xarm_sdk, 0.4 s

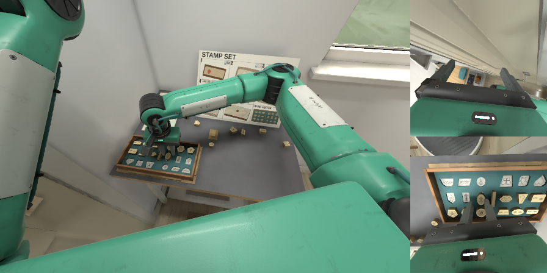R 448 59 61, -1 1 -100, 22 98 1, 27. L 238 296 767, -39 76 -53, 68 -15 -72, 110. Base. Head -12 52. Camera 128 -16 540, 60 -13 -79, -21 -98 0
right.set_servo_cartesian([448.3, 58.7, 61.4, 179.6, -0.8, 167.5])
right.set_gripper_position(207)
left.set_servo_cartesian([237.5, 296.5, 766.9, -126.2, -27.1, 45.3])
left.set_gripper_position(850)
base.move(0.0, 0.0, 0.0)
head.move(-12.3, 52.0)

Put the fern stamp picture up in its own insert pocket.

right.set_servo_cartesian([461.8, -40.4, 65.1, 179.4, -0.6, 184.1])
left.set_servo_cartesian([237.7, 295.1, 767.2, -126.2, -27.1, 45.3])
